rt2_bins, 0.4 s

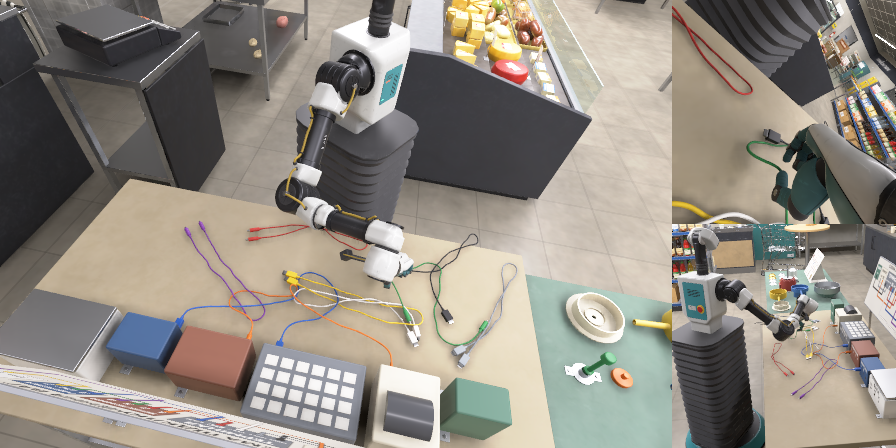R 411 -350 35, 20 6 -98, -28 96 0, 5, tips 18 32 107, 18 61 108, 7 43 74, -10 41 65, -21 39 59. Base. Camera 619 -914 910, -40 52 -75, 75 66 7

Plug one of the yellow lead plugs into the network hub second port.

0 127 129 149 128 128 128 243 128 128 128 128 128 128 128 128 128 128 128 129 128 128 128 128 128 128
